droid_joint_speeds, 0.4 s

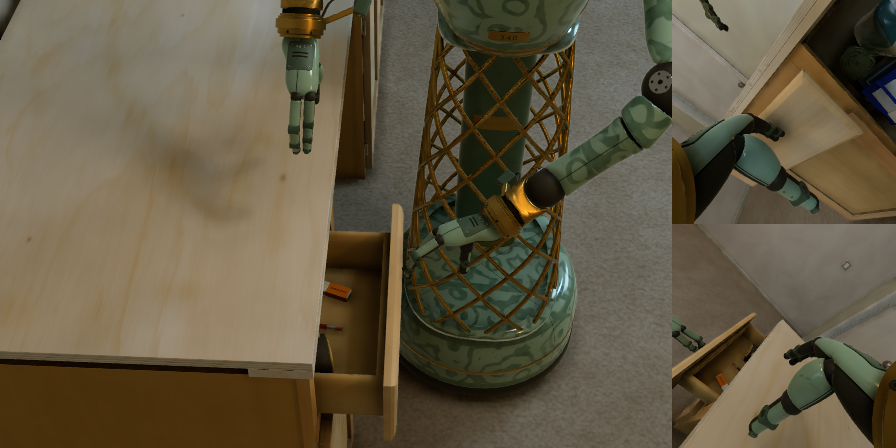R joints 167 17 -23 141 -31 15 3, 338 -261 847, 0 0 -100, 100 0 0, 81, tips 13 -10 103, 18 89 104, 3 90 105. L joints 62 11 56 73 -60 17 -43, 374 -78 609, 17 -34 -93, -41 83 -38, 81, tips 13 10 103, 17 -86 105, 3 -90 105. Torso joints 567. Camera 1336 -48 1728, -67 -12 -73, -14 99 -4

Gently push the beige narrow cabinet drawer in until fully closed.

[0.00, 0.00, 0.00, 0.00, 0.00, 0.00, 0.00, 0.00, 0.000, 0.000, 0.000, 0.000, 0.000, 0.000, 0.000, 0.000, 0.000, -0.05, -0.48, -0.03, -0.46, 0.23, -0.07, 0.00, 0.00, 0.000, 0.000, 0.000, 0.004, -0.006, -0.003, 0.000, 0.000, 0.000, 0.000]
